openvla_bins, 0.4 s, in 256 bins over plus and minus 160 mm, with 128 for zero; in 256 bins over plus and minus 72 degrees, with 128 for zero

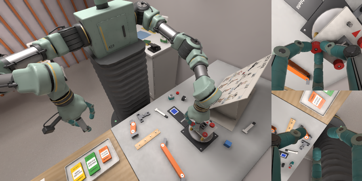R -198 129 488, 14 68 72, -55 -55 63, 44, tips 0 -30 146, 26 15 146, -26 15 146. L 298 172 629, 14 68 72, 95 -29 8, 15, tips 0 15 146, 13 -11 145, -13 -3 145. Base. Camera 725, -14 -68 -72

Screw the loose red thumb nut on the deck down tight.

128 128 128 128 128 128 79 128 128 128 128 128 128 128 128 128 128 129 128 124 113 112 36 129 142 134 139 109 137 106 127 138 128 128 128
